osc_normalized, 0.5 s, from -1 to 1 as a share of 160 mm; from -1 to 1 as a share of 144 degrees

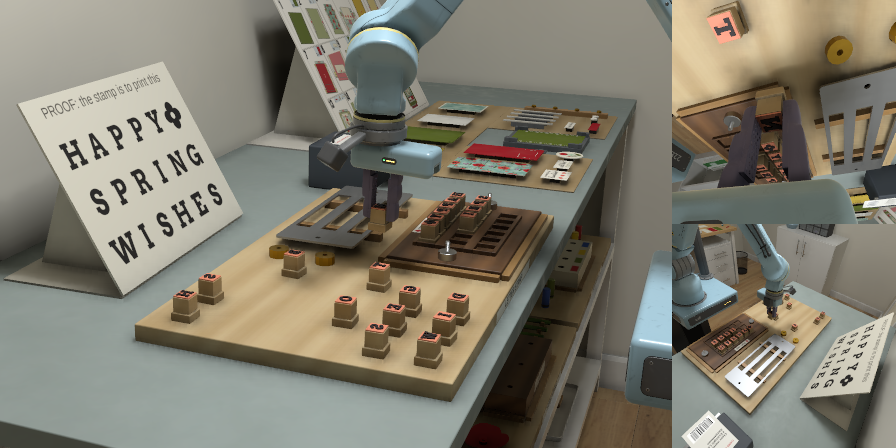R 512 118 924, 3 -2 -100, 100 -7 3, 19. Camera 135 1246 1287, 34 -89 -31, -93 -36 2

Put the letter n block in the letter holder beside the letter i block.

[-0.381, -0.613, -0.035, -0.022, -0.017, 0.017, 0.57]
